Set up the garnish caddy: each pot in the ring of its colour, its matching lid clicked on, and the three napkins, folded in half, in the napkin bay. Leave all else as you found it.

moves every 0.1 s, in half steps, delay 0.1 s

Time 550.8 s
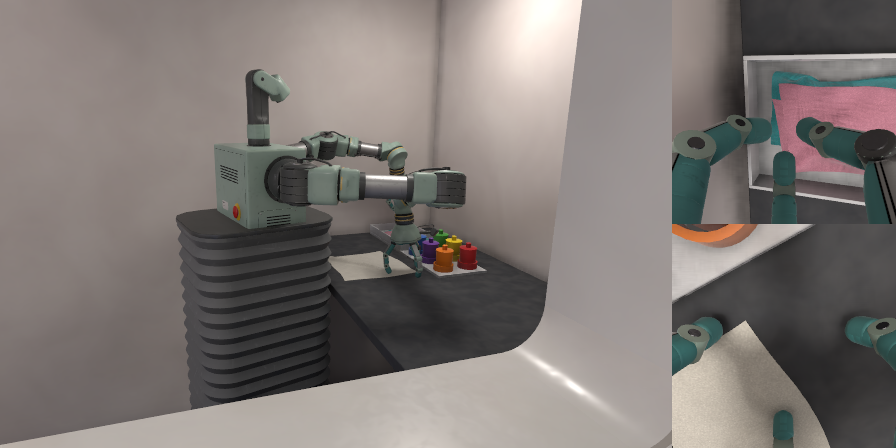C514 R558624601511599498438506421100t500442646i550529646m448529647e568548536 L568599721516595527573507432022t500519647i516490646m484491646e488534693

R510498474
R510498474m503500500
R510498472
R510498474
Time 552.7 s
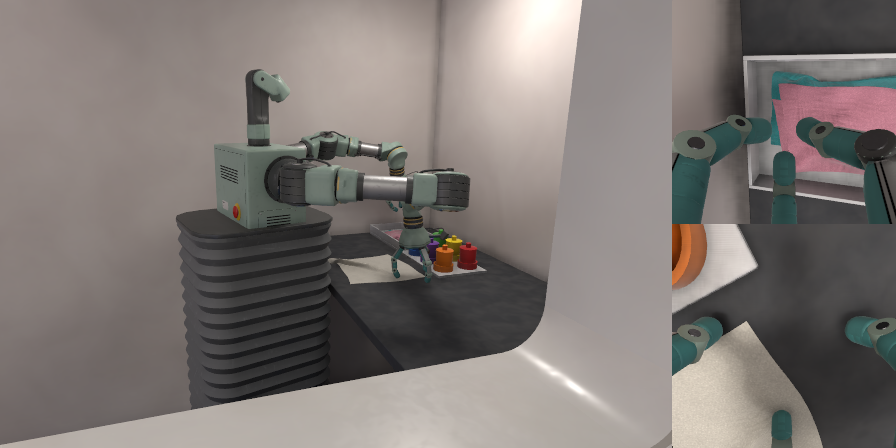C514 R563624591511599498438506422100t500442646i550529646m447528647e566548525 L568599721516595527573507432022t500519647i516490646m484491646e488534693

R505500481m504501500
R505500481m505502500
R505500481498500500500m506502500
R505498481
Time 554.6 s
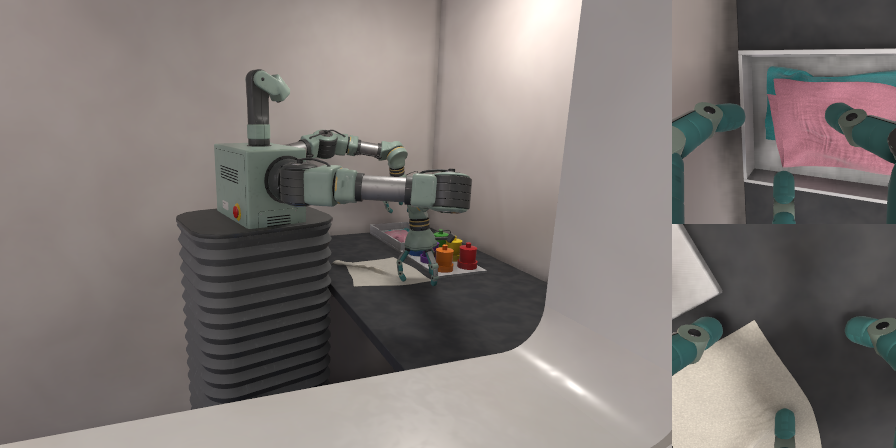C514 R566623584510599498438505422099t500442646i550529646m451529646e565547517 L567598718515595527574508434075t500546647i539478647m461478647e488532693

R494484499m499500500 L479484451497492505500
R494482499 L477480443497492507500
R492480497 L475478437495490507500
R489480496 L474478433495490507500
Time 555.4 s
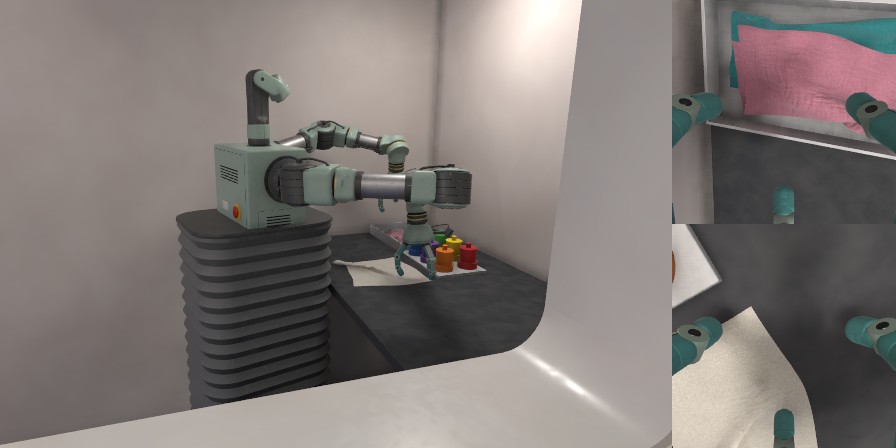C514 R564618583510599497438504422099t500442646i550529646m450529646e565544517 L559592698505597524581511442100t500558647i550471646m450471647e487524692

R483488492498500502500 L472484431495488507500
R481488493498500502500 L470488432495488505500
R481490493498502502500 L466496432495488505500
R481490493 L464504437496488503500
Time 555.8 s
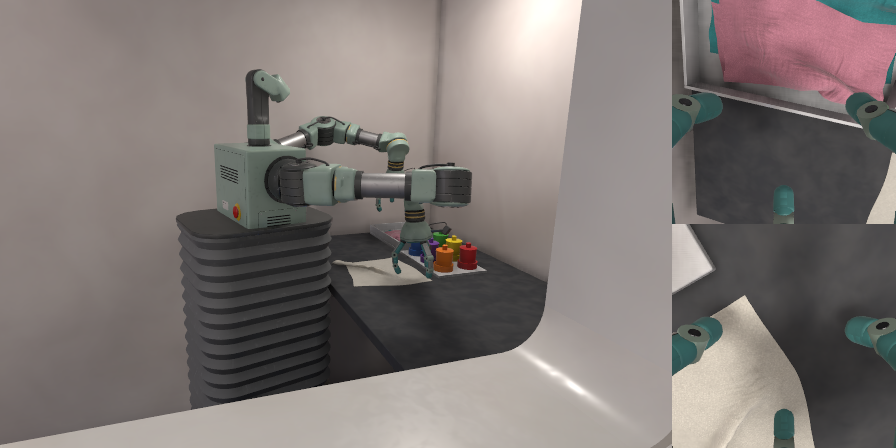C514 R562617582509600496437503422099t500442646i550529646m450529646e565543516 L555590687499598522584512447100t500558647i550471646m450471647e487520690

R481492493498502502500 L463512439496488501500
R481494493 L463520441496486499500
R481494493496500501500 L461524443496486499500
R481494493496500501500 L461528443496486499500
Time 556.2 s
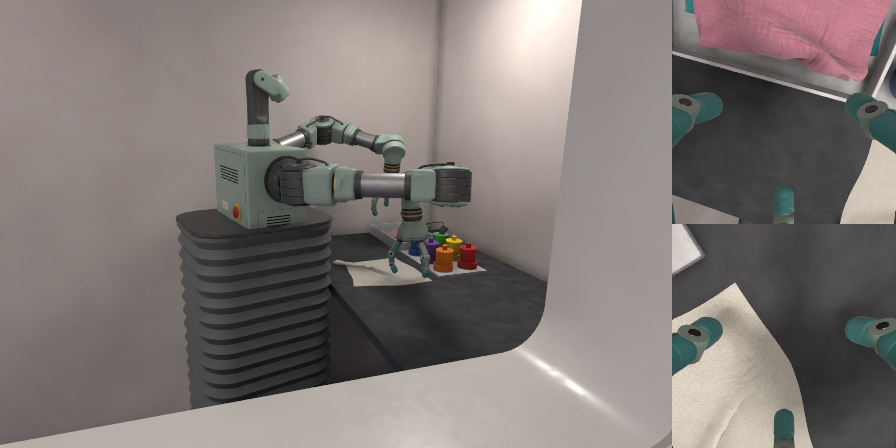C514 R559616581508600495437502423099t500442646i550529646m450529646e564543515 L549592677498598520588511453100t500558647i550471646m450471647e486519690

R479494495 L461528443496486499500
R479496493498502502500 L461530443496486499500
R479496493498502502500 L461530443496486499500
R481496493 L460530445495486497500
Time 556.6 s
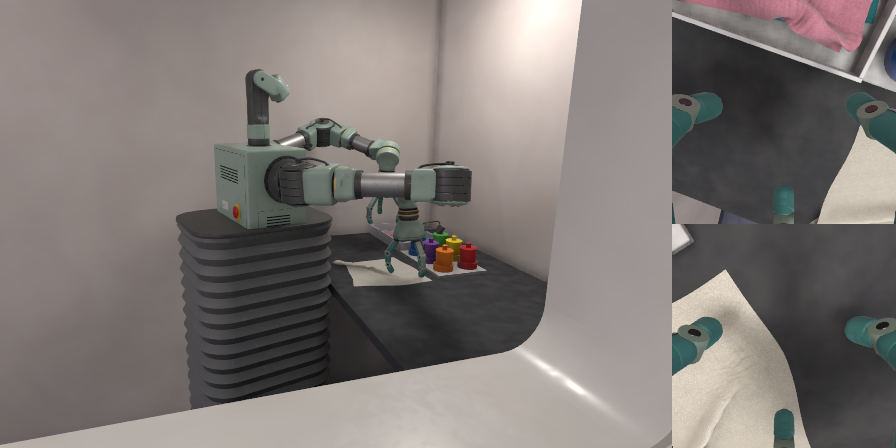C514 R556616580507600494436500423099t500442646i550529646m450529646e564543516 L543598667497598517591510460100t500558647i550471646m450471647e486521692

R481496493498500502500 L460528445495486497500
R481496493498500502500 L460528445496486499500
R481496493 L461528443496488499500
R481496493498502500500 L461530443496488499500
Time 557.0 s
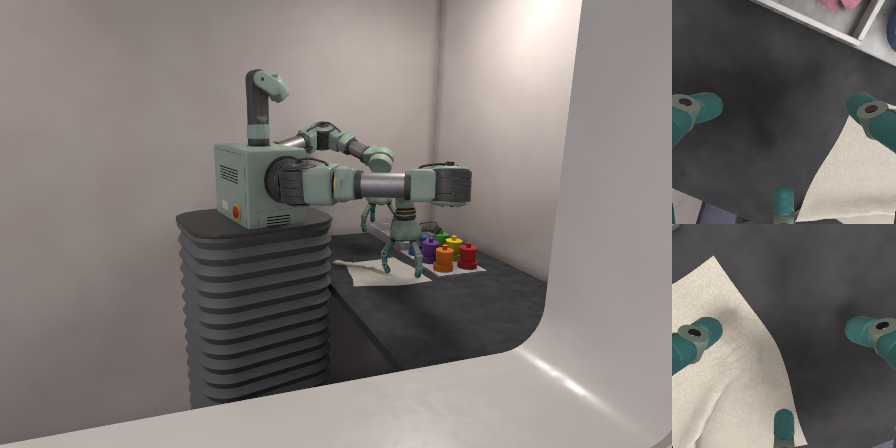C514 R553615578506600493436498423099t500442646i550529646m450529646e564543515 L537603658497599515594508468100t500558647i550471646m450471647e486525693

R481496493496502501500 L461530443496486499500
R479494493 L461530443496486499500
R481494493498500502500 L464528447496486499500
R481496495498500502500 L464526451496488499500
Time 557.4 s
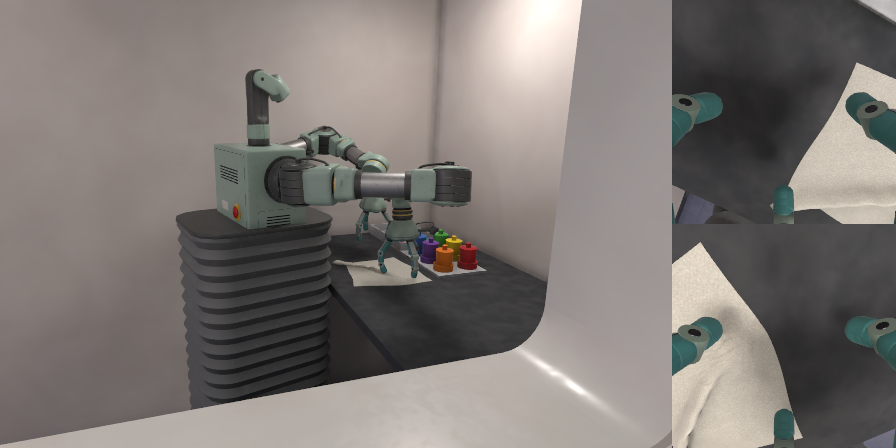C514 R550615577505599491435497424099t500442646i550529646m450529646e564543516 L531608648497599513597506475100t500558647i550471646m450471647e488529692

R483496494 L470522458498490498500
R485496496 L472518464498492498500
R489496496498502500500 L479514471498494498500
R492496497 L483510478498494500500
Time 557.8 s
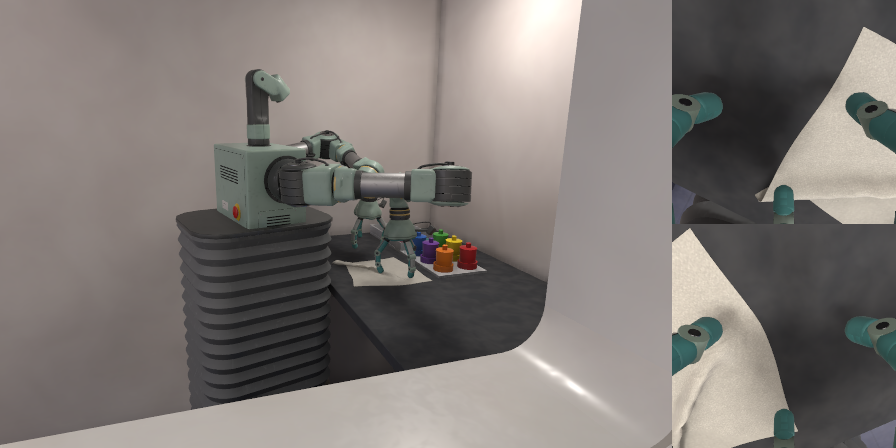C514 R548615576504599491435496424099t500442646i550529646m450529646e564543515 L527612641497599511598505480100t500558647i550471646m450471647e490533691

L488506486498496500500
hold
R496498501
hold
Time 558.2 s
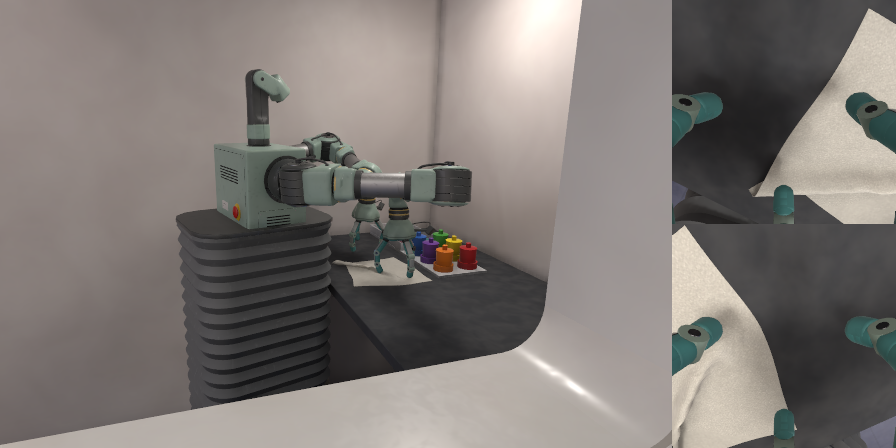C514 R548615576504599490435495424099t500442646i550529646m450529646e564543516 L525613639497599510598505482100t500558647i550471646m450471647e491535690

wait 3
R494496503 L497500505
hold
hold
R496498503
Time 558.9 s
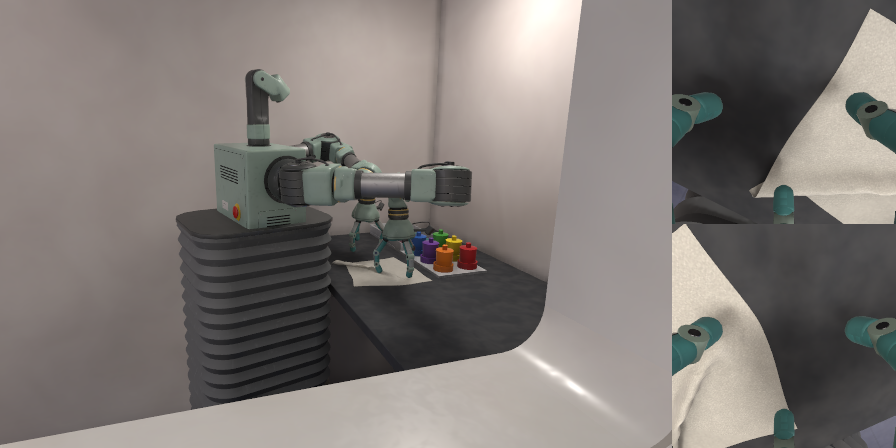C514 R547615576504599490435495424099t500442646i550529646m450529646e564543516 L525614639496599510598505482100t500558647i550471646m450471647e491535690

hold
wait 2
R496500503 L496500501
R497502507500498500500 L494502499502500498500
R498506510502498498500 L492508497501498496500
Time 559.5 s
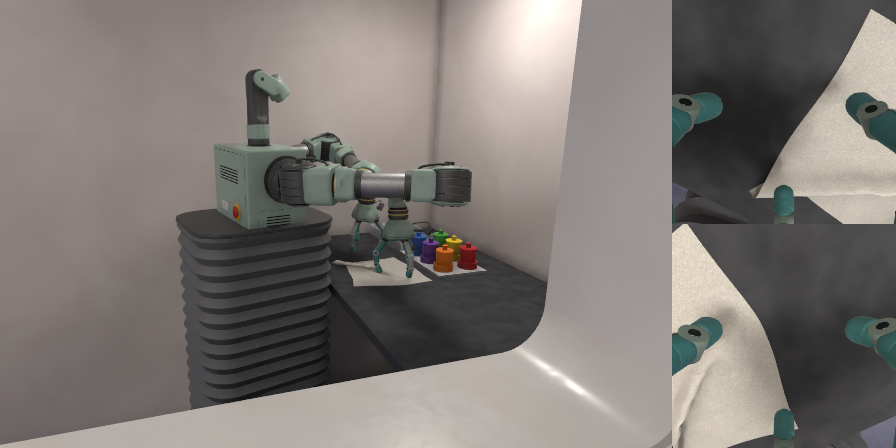C514 R547615576504599490435495424099t500442646i550529646m450529646e565543516 L525614639497599510598505482100t500558647i550471646m450471647e491535690

R496508515501496496500 L491512495
R496512517501496496500 L489518496501498494500
R495516519501496496500 L489522494501498494500
R497520519501496496500 L489526496501498494500
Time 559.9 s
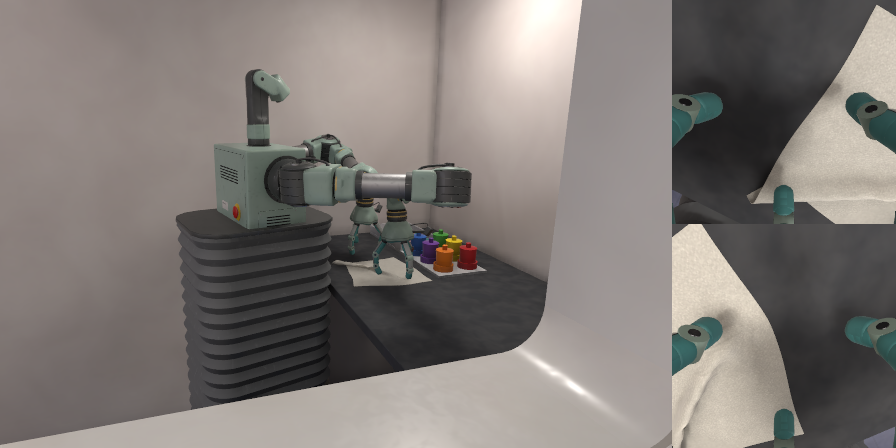C514 R547617579506599491436497423099t500442646i550529646m450529646e565544518 L524616639499599511599503483100t500558647i550471646m450471647e491536690

R498522514501498496500 L491526495501498496500
R497522508501498496500 L494524499
R497520505 L494522499
R496516503 L496518501
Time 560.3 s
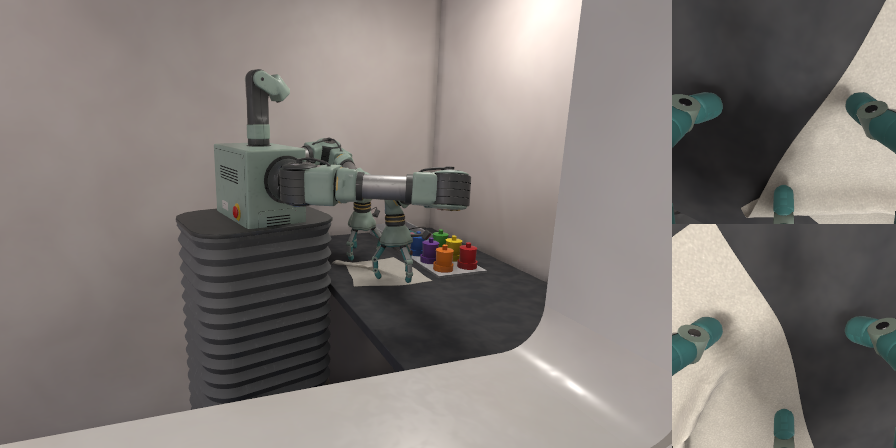C514 R547621581508599492437499422099t500442646i550529646m450529646e566546521 L523621638501599511599501484100t500558647i550471646m450471647e491539690

R498512500 L496512501
R498506500 L498506500
hold
hold
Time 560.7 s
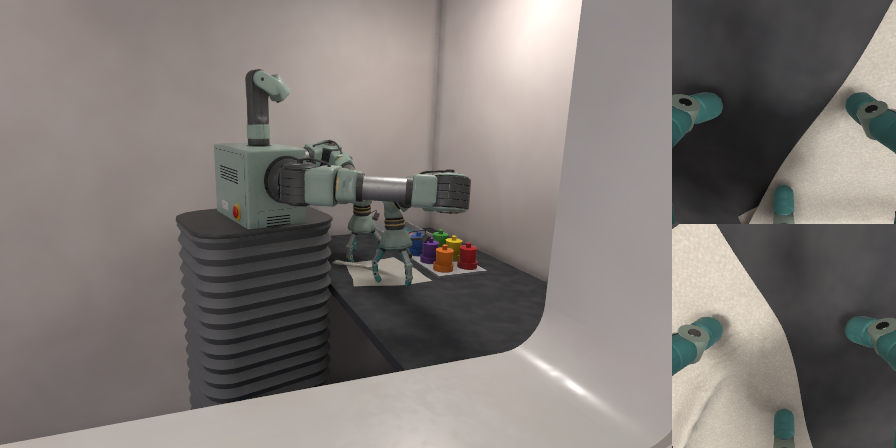C514 R547623581509599492438499422099t500442646i550529646m450529646e566548522 L523623638501599512599501484100t500558647i550471646m450471647e492541690

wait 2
R496498501 L496498501
R496500501 L496500501
hold
R498500500 L496502501
R498500500
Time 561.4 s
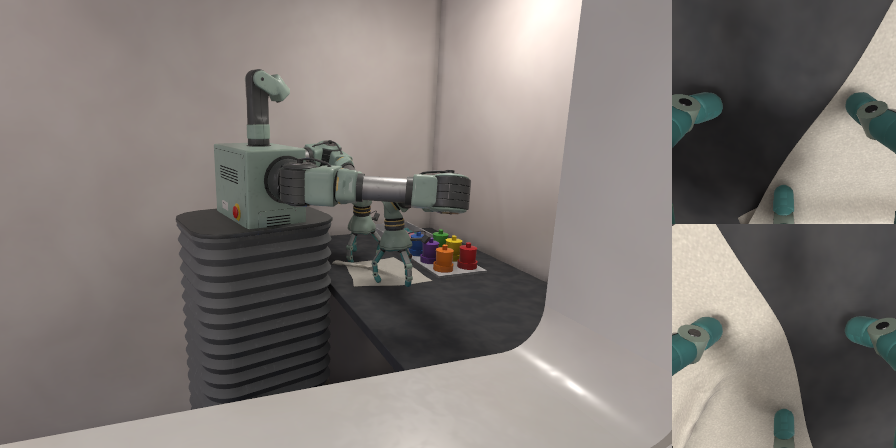C514 R547624581509599492438499422099t500442646i550529646m450529646e566548522 L523624638501599512599501484100t500558647i550471646m450471647e492542690

R498500500 L498502500
R498500500
R498500500 L498502502
R498500500
